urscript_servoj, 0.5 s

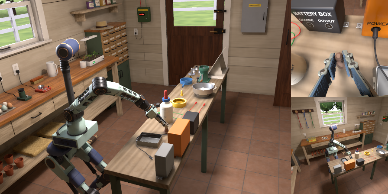R joints 12 45 54 108 80 -33 85, 608 294 70, 59 25 -77, 38 -93 -1, 20. Torso joints 227. Base. Camera 1196 -1373 1078, -37 84 -40, 92 37 -7
servoj([0.2130, 0.7882, 0.9505, 1.8876, 1.3929, -0.5727, 1.4779])
rq_move(218)
set_torso([0.227])
set_base([0.000, 0.000, 0.0000])

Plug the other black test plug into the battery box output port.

servoj([0.2121, 0.7896, 0.9495, 1.8863, 1.3909, -0.5721, 1.4776])
rq_move(166)
set_base([0.000, 0.000, -0.0001])
